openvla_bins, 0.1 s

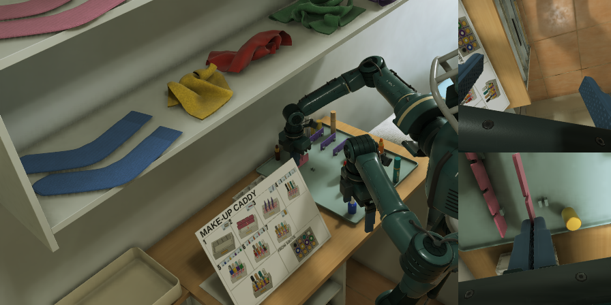R 240 37 2006, 11 79 60, 70 37 -61, 2. L 334 155 1436, 11 79 61, 28 56 -78, 110. Base. Camera 1362, -12 -79 -61

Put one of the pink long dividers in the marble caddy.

112 132 120 128 128 128 1 128 128 128 128 128 128 255 128 128 128
